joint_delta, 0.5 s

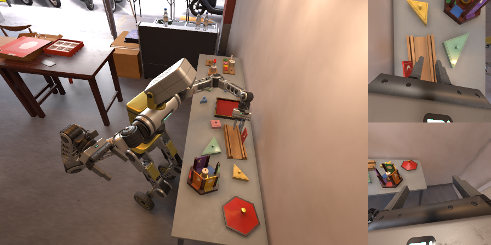R joints 117 129 -39 125 -56 91 -19, 179 -427 404, 90 8 -43, 26 -89 37, 110. L joints 85 66 -74 98 -70 81 -46, 462 261 159, 12 -46 -88, -98 -21 -2, 30. Torso joints 357. Base. Camera 575 -647 1071, -33 61 -72, 85 52 4

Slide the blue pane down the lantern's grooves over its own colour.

R500500500500500500500500 L471620521435491491475504 B500500500
